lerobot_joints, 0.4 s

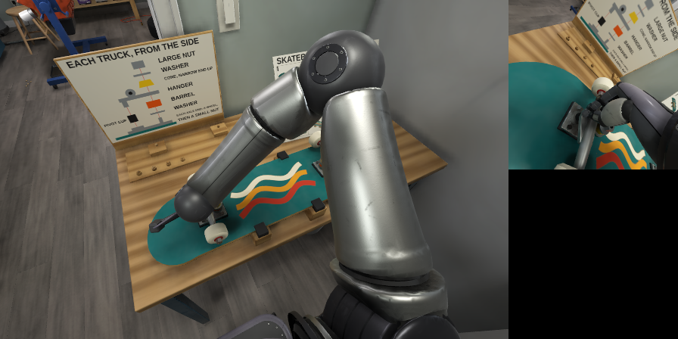R joints 129 16 39 125 60 54 -55, 446 -26 107, 0 0 -100, 99 -15 0, 0, tips 10 45 99, 16 32 101, 5 41 55, -9 36 46. Torso joints 790. Base. Head -25 52. Camera 120 -32 636, 56 -26 -79, -42 -91 0
{"j1.pos": 128.8, "j2.pos": 16.3, "j3.pos": 39.4, "j4.pos": 125.4, "j5.pos": 60.2, "j6.pos": 54.5, "j7.pos": -54.5, "grip.pos": 0, "thumb_x.pos": 9.8, "thumb_y.pos": 44.8, "thumb_z.pos": 98.9, "index_x.pos": 16.5, "index_y.pos": 32.0, "index_z.pos": 100.8, "middle_x.pos": 4.9, "middle_y.pos": 41.0, "middle_z.pos": 55.4, "ring_x.pos": -8.8, "ring_y.pos": 36.3, "ring_z.pos": 46.2, "t1.pos": 789.7, "forward.pos": 0.0, "left.pos": 0.0, "turn_left.pos": 0.0, "pan.pos": -24.9, "tilt.pos": 51.9}

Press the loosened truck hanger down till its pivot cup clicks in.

{"j1.pos": 129.2, "j2.pos": 16.6, "j3.pos": 39.3, "j4.pos": 125.7, "j5.pos": 60.5, "j6.pos": 54.4, "j7.pos": -54.7, "grip.pos": 0, "thumb_x.pos": 11.9, "thumb_y.pos": 32.6, "thumb_z.pos": 104.2, "index_x.pos": 15.1, "index_y.pos": 42.6, "index_z.pos": 105.4, "middle_x.pos": 4.9, "middle_y.pos": 37.0, "middle_z.pos": 62.2, "ring_x.pos": -8.8, "ring_y.pos": 33.7, "ring_z.pos": 55.3, "t1.pos": 789.9, "forward.pos": -0.1, "left.pos": -0.1, "turn_left.pos": 0.0, "pan.pos": -24.9, "tilt.pos": 51.9}
